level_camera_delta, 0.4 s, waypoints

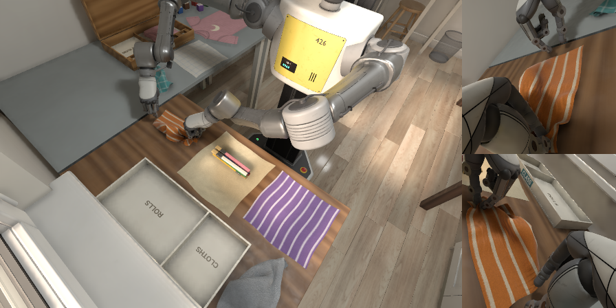R -278 737 703, 0 100 -3, 3 -3 -100, 11, tips 15 31 134, 16 70 136, 7 47 80, -11 43 71. L -102 758 597, -4 100 0, 100 4 4, 0, tips 17 -44 133, 18 -59 134, 7 -48 68, -11 -46 60. Base. Camera 774, 5 83 56, 100 -6 0

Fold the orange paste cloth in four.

R506499500500499500505t499497500i500503500m500500499r500500500 L500503499500499498501t502482493i503516493m500501501r500501502 B500500500
